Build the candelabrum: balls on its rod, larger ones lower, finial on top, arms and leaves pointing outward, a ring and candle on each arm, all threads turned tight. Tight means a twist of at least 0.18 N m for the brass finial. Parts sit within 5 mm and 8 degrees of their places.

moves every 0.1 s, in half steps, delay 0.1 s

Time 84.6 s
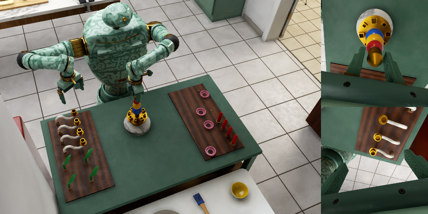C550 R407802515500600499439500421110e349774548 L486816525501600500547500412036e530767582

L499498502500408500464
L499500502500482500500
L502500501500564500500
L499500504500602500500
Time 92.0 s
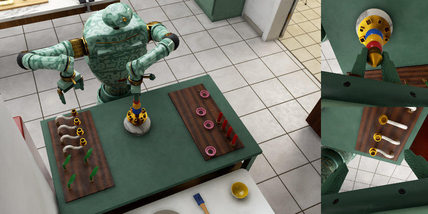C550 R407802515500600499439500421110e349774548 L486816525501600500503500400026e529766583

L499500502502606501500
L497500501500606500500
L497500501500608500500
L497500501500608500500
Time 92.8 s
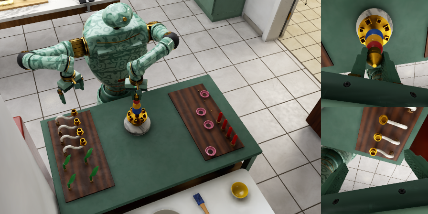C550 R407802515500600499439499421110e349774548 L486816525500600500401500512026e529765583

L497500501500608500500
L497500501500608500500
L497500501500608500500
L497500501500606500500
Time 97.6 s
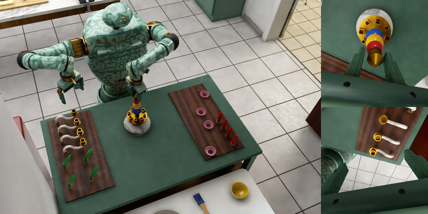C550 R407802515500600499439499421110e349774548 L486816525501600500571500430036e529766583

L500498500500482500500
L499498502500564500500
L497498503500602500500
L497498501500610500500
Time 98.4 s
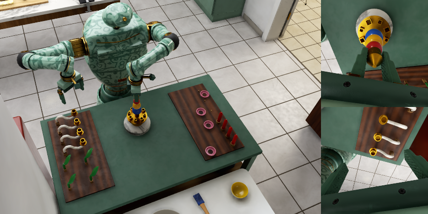C550 R407802515500600499439499421110e349774548 L486816525501600500494500400026e529766583

L497498501500610500500
L497498501500608500500
L497498501500610500500
L497498501500608500500
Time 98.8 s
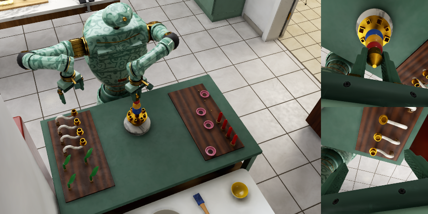C550 R407802515500600499439499421110e349774548 L486816525501600500423500437026e529765583

L497498501500608500500
L497498501500608500500
L497498501500610500500
L497498501500608500500
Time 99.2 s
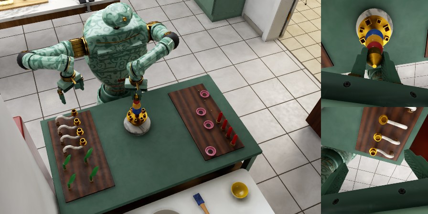C550 R407802515500600499439499421110e349774548 L486816525501600500401501512026e529765583

L497498501500610500500
L497498501500608500500
L497498501500608500500
L497498501500610500500
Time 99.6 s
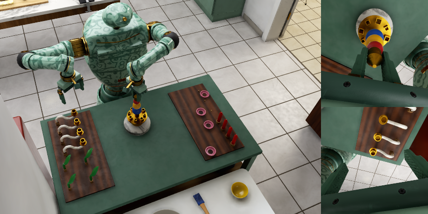C550 R407802515500600499439499421110e349774548 L486816525500600500440500580026e529764583

L497498503500610500500
L497498503500608500500
L497498503500610500500
L497498503500610500500
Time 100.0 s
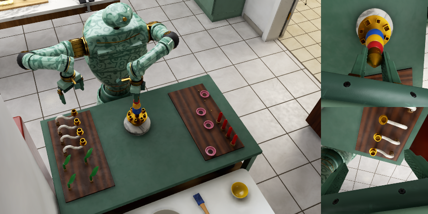C550 R407802515500600499439500421110e349774548 L486816525500600500507500600026e529764584

L497498503500608500500
L497498503500610500500
L497498503500608500500
L499498502500486500500
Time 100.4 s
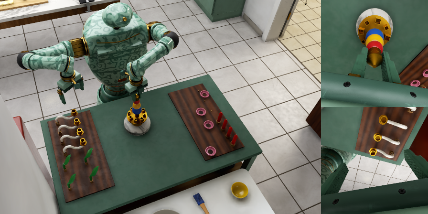C550 R407802515500600499439500421110e349774548 L486816525500600500584500555027e529764584

hold
hold
hold
hold
L500498500500508500500
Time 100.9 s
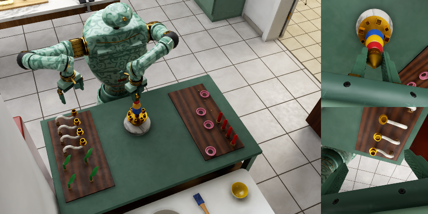C550 R407802515500600499439499421110e349774548 L486816525500600500573500568026e529764584

L502498501500518500500
L502498501500522500500
L500498500500522500500
L500498500500524500500
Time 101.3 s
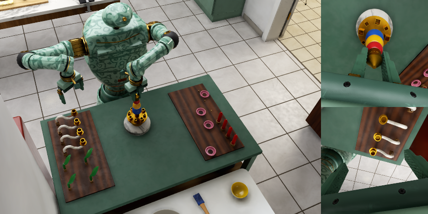C550 R407802515500600499439500421110e349774548 L486816525500600500579500561026e529764584

L500498500500524500500
L500498500500518500500
L501498498500512500500
L501498498500510500500
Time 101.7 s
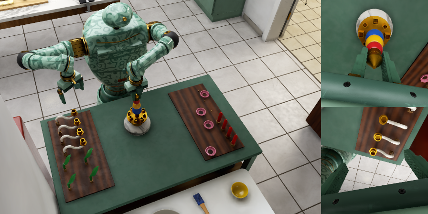C550 R407802515500600499439499421110e349774548 L486816525500600500587499549026e529764584

L500498500498510499500
L500498500498510499500
L500498500500510500500
L500498500500510500500
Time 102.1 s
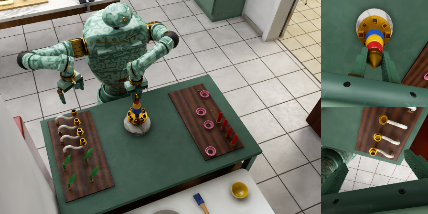C550 R407802515500600499439499421110e349774548 L486816525501600500590499544027e529764584

L500498500500508500500
L500498500500510500500
L500498500500510500500
L500498500500510500500
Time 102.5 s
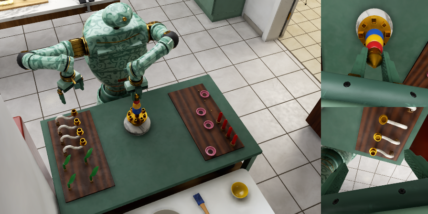C550 R407802515500600499439499421110e349774548 L486816525501600500592499539027e528764584

L499498502500508500500
L499498502500508500500
L499498502500510500500
L499498502500510500500
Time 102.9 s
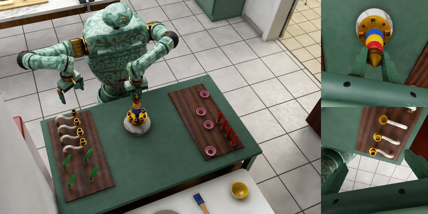C550 R407802515500600499439500421110e349774548 L486816525501600500594499535027e528764584

L499498502500510500500
L499498502500510500500
L499498502500510500500
L499498502500514500500
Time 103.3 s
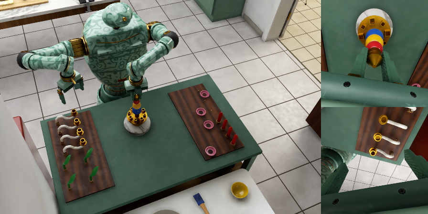C550 R407802515500600499439500421110e349774548 L486816525501600500595499530027e528764584

L500498500500520500500
L500498500500522500500
L499498502499522502500
L499498502499514502500
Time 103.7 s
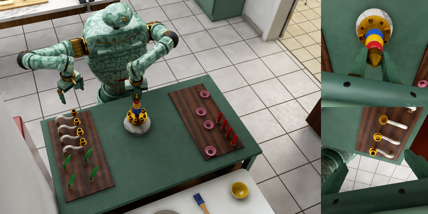C550 R407802515500600499439499421110e349774548 L486816525501600500598499519027e528764584

hold
hold
R487516506500494500460
R471536512500484500460
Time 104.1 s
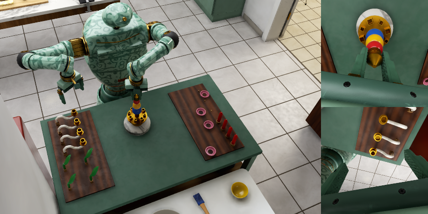C550 R407802515500600499439500421110e349774548 L486816525500600500599500512026e529764584

R455556517500464500460
R445570522500446500468
R440576525502438501500
R440580523502436501500 L499498502498502499500
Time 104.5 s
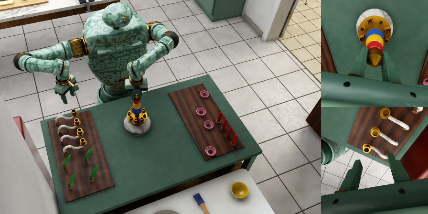C550 R400812517500600499456499410050e339782553 L486816525500600500599500512026e529764584

R450584520502436501500
R462588515502436501500
R478592510500438500500
R489592507500442500500
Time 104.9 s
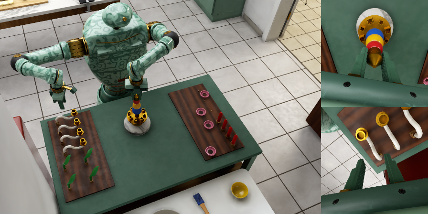C550 R388830522500600500502500400038e330794563 L486816525500600500599500512026e529764584

R496574505500462500500
R499548504500482500500
R499524502
hold
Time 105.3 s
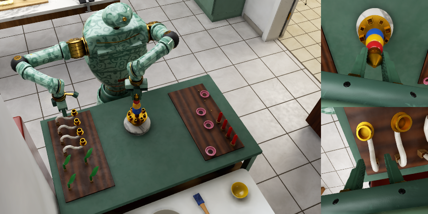C550 R386849523500600500538500408038e328799566 L486816525500600500599500512026e529764584

hold
hold
hold
R485510500
R471522499
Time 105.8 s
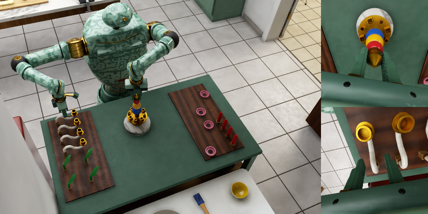C550 R386850523500600500538500408038e328799566 L486816525500600500599500512026e529764584

R468532500500502500500
R475538500
R487536500
R495530503
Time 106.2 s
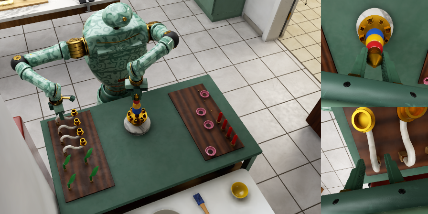C550 R380855522500600500538500407038e326802570 L486816525500600500599500512026e529764584

R497516501
hold
hold
R501498503500500500472
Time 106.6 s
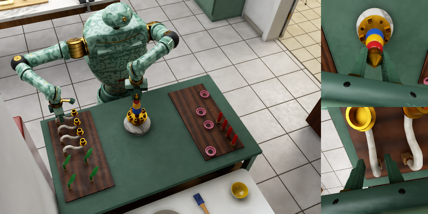C550 R379861522500600500538500407038e326802570 L486816525500600500599500512026e529764584

hold
hold
hold
hold
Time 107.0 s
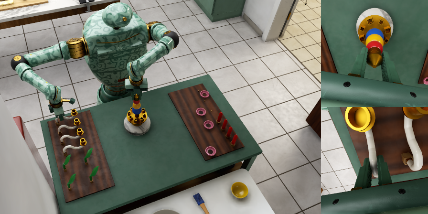C550 R379861522500600500538500407013e326802570 L486816525500600500599500512026e529764584

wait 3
R499496502
R500482500
R500464500498500499494
R499458502498500499494
R499464502500500500494
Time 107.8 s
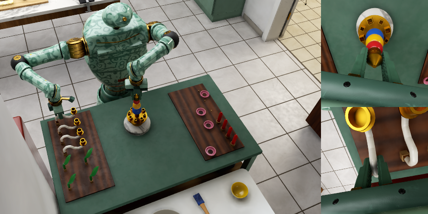C550 R379856522500600500538500407012e325802570 L486816525500600500599500511026e529764584

R499478502
hold
R500498500
hold
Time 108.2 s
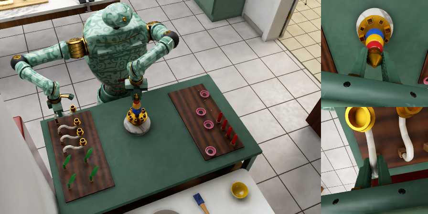C550 R379852522500600500538500407012e325802570 L486816525500600500599500511026e529763584

hold
hold
R501478503500498500500 L499498502500500500516
R503454503500492500500
R518434504500478500500
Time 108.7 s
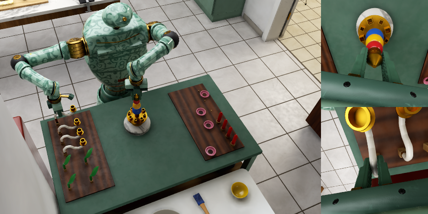C550 R379851522500600500538500408012e326801570 L486816525500600500599500511034e529763584

R537428508500464500500 L500496500
R563438514503452499500 L502482501500492500500
R581454517503448499500e536452446 L501462503500482500500e496492505
R589462518500448500500 L499440502500474500500e478472510
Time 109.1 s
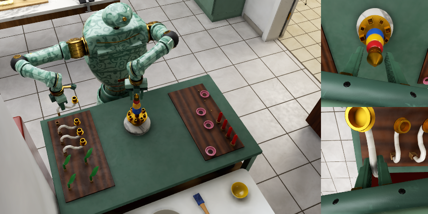C550 R387837524500600500560500420012e329797564 L486815525500600500599500514042e528763584

R593464519500448500500 L503428503500466500528e470462514
R594474522503446499500 L513434512500464500500
R594480520503446497500 L528454524500464500500
R598484521501448498500 L552488542500464500500
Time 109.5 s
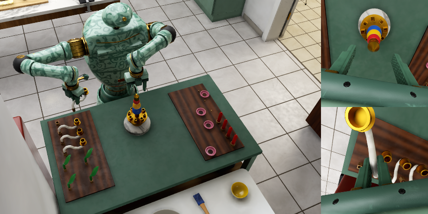C550 R407830528499600501587501450012e340785551 L487801526500600500593500537070e525756587

R598484521501448498500 L571516560502464501500
R598484521503448499500 L582528566502466501500
R596486520503448499500 L581532568500468500500
R594488520501450498500 L579534567500468500500
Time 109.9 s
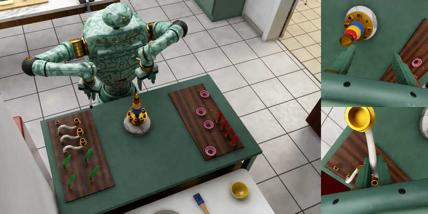C550 R428826532499600501599501488012e357777540 L501802537500600500580500560070e543755596

R591486518501458498500e586470475 L581534568502466501500
R571490514501474498500 L581534568502466501500
R548492509501488498500 L579534567503466499500
R523496505 L579534567503466499500
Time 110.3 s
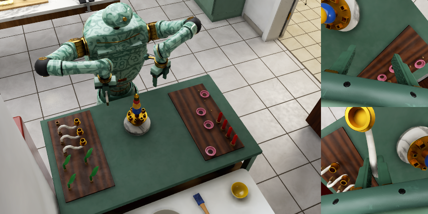C550 R447824536498600502598501518012e375772534 L519810551500600499562501578070e562759611

L579532567502468501500
L581534568500468500500
L581534568501466498500
L581534568503466499500
